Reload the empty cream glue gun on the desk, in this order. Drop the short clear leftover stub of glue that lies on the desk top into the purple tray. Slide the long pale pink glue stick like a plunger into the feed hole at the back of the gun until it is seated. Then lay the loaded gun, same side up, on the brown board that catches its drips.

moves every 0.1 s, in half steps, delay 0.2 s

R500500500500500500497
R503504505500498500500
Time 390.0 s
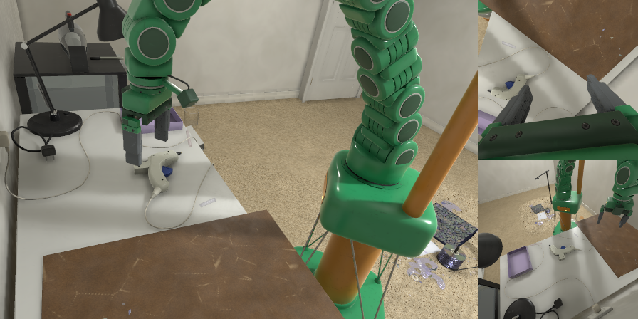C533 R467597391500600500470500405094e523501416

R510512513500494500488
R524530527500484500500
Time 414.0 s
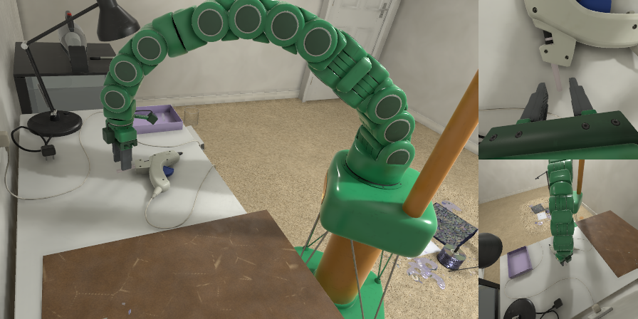C533 R435650451500600500566500425045e489541454

R584500567501502498509
R584502564
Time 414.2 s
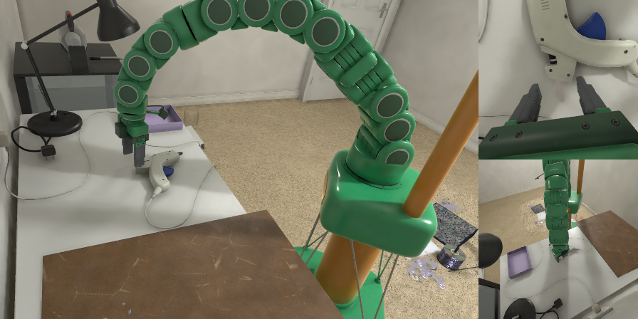C533 R443649457500600500565500424069e494536459

R570502556
R552500541
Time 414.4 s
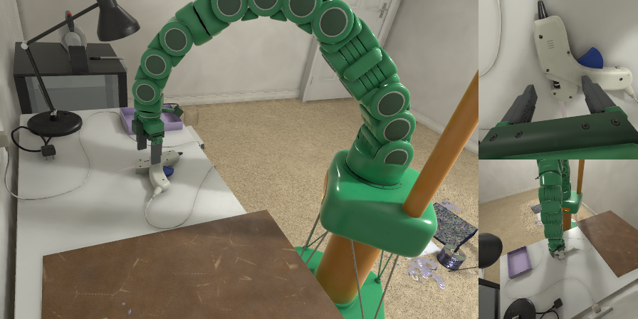C533 R450649463500600500565500424078e499532465

R533502526
R516500512
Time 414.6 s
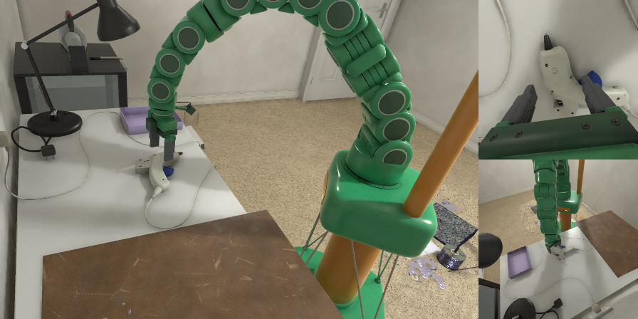C533 R460649471500600500564501424078e504529470

hold
hold
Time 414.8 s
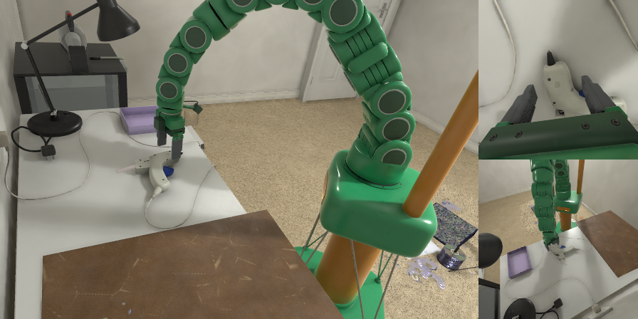C533 R464650474500600500564500424078e506529473

hold
hold
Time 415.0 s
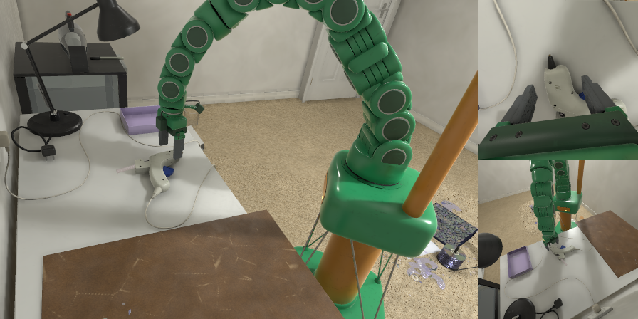C533 R465650474500600500564500423078e506528473

R499516502
R499534502500502500500
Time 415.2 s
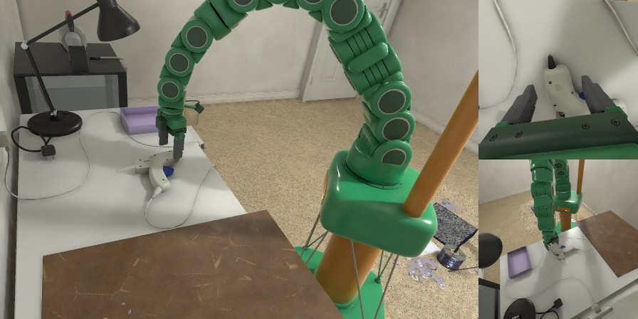C533 R465650474500600500564500424078e506528473

R502542501
R502538501
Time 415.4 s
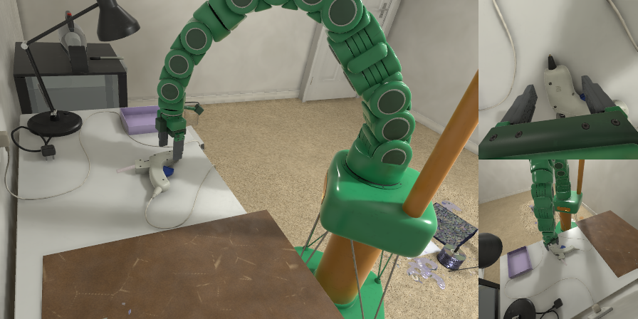C533 R465652474500600500564500423078e505529473

R500522500
R500506500
